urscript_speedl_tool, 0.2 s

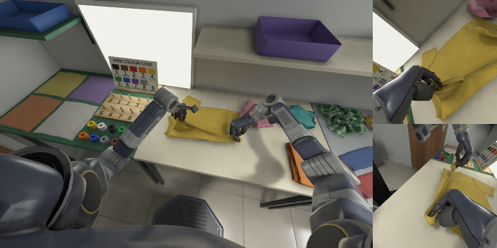R 245 606 327, -9 90 -44, -98 0 20, 0, tips 2 55 116, 20 37 117, 7 46 63, -10 43 56, -22 42 51. L -33 564 421, -4 99 -14, -30 -14 -94, 0, tips 16 -58 117, 29 -53 124, 4 -58 126, -12 -51 121, -28 -54 109. Base. Head 11 55. Camera 1411, 0 82 57, 100 0 0

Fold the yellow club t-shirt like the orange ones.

speedl(in_tool([-0.024, -0.002, 0.000, -0.01, 0.25, 0.00]), a=5) # right
rq_move(255) # right
set_thumb([0.000, 0.000, 0.000]) # right
set_index([0.000, 0.000, 0.000]) # right
set_middle([0.000, 0.000, 0.000]) # right
set_ring([0.000, 0.000, 0.000]) # right
set_little([0.000, 0.000, 0.000]) # right
speedl(in_tool([0.000, -0.072, 0.066, -0.12, 0.02, -0.17]), a=5) # left
rq_move(255) # left
set_thumb([0.000, 0.000, 0.000]) # left
set_index([0.000, 0.000, 0.000]) # left
set_middle([0.000, 0.000, 0.000]) # left
set_ring([0.000, 0.000, 0.000]) # left
set_little([0.000, 0.000, 0.000]) # left
set_base([0.000, 0.000, 0.00])
set_head([0.00, 0.00])
